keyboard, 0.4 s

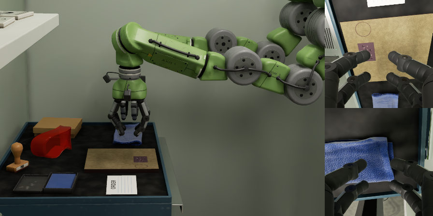R -102 455 1762, 1 100 0, 5 0 100, 32, tips 18 -24 147, 18 24 147, -18 24 147, -18 -24 147. L -81 409 1418, 0 100 9, -100 0 4, 24, tips 18 20 146, 18 -20 146, -18 -20 147, -18 20 147. Camera 518, 1 24 97, 100 -2 0

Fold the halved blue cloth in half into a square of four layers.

R> f25 q1
